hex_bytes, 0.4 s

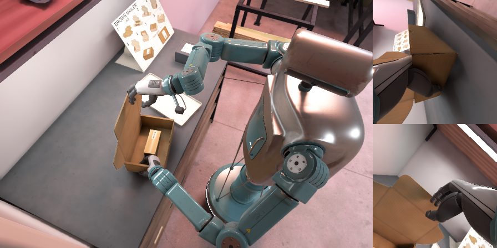R -136 651 519, -42 90 7, -89 -43 13, 24, tips 15 27 125, 21 67 125, 4 66 125. L -138 935 386, -65 76 4, -9 -2 -100, 4, tips 13 -33 124, 19 -51 125, 4 -52 125. Base. Camera 957, 4 83 55, 100 -5 0

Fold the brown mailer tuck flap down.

7E69BC8F068481E7FCCFD7FE83A7FF8007D28008017C5800800800800800800800FFF800800800800800800800800800800800800
